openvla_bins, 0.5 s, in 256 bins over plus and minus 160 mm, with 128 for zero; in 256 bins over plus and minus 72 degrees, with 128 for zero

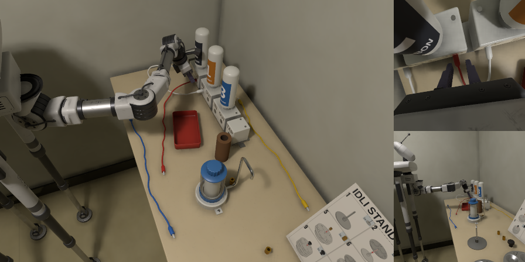R -28 -255 1386, 35 50 79, 34 72 -61, 30. Base. Camera 968, 2 -64 -77

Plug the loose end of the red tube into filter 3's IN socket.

107 186 65 127 155 160 70 128 128 128
